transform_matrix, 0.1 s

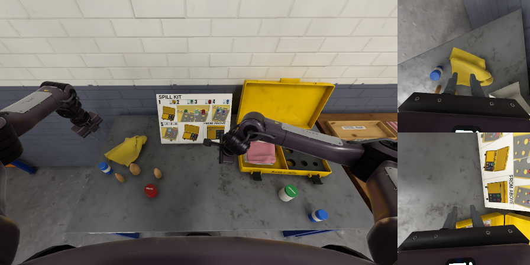R 485 -95 198, 35 13 -93, 94 -7 34, 29. L 595 495 186, 10 -2 -99, 88 -46 10, 29. Base. Head 0 52. Camera 133 2 798, 62 0 -79, 0 -100 0
right matrix: 0.017 0.938 0.347 0.485 0.989 -0.066 0.129 -0.095 0.144 0.341 -0.929 0.198; gripper: 0.029
left matrix: 0.459 0.882 0.103 0.595 0.888 -0.460 -0.025 0.495 0.026 0.103 -0.994 0.186; gripper: 0.029
base: 0.000 0.000 0.000
head: 0.000 0.899

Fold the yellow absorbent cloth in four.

right matrix: 0.017 0.938 0.346 0.485 0.989 -0.066 0.130 -0.095 0.144 0.341 -0.929 0.198
left matrix: 0.558 0.825 0.093 0.595 0.828 -0.561 0.015 0.510 0.065 0.069 -0.996 0.192
